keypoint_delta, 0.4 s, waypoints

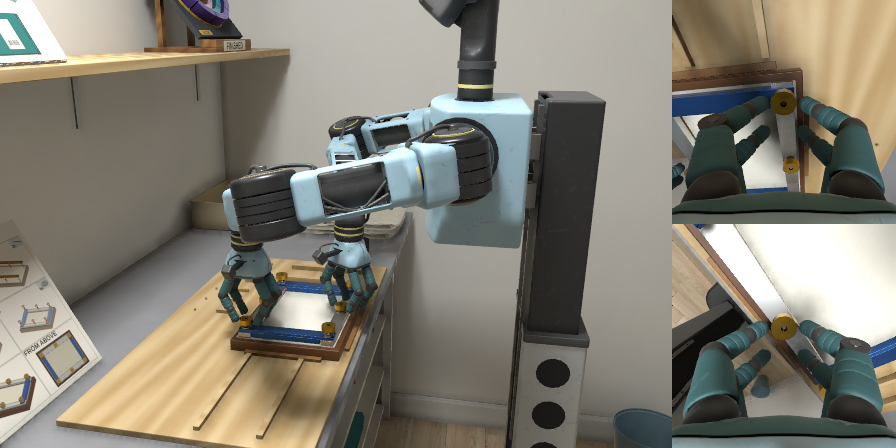R 25 517 1185, -1 100 0, -70 -1 71, 31, tips 18 -23 131, 19 24 131, -19 24 131, -19 -23 131. L -164 512 1113, 0 100 0, -95 0 32, 31, tips 18 23 131, 19 -24 131, -19 -24 131, -19 23 131. Base. Camera 1403, 0 29 96, 100 0 0

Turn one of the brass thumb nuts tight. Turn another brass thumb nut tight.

R482500506519500548483500450t500500500i500500500m500499500r500500500 L483500496506500449494501553t500500500i500500500m500500500r500500500 B500500500
